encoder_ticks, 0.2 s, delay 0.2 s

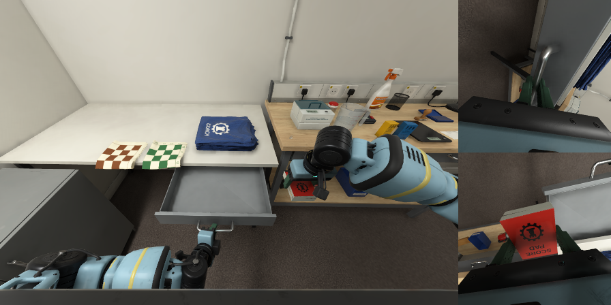R joints 80 51 -66 119 67 -96 61, 450 -234 991, 21 -1 -98, -1 100 -1, 73. L joints 50 30 -96 110 -25 -73 9, 391 60 773, 81 -17 -56, 57 -1 82, 12. Torso joints 486. Base. Head 0 42. Camera 139 0 1415, 74 0 -67, 0 -100 0
2963,2624,1296,3402,2814,958,2748,73,2617,2388,953,3296,1763,1220,2148,12,486,0,0,2048,2048,2525

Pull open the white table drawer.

2964,2625,1296,3404,2814,957,2749,64,2617,2391,935,3313,1753,1205,2155,0,486,0,0,2048,2047,2525
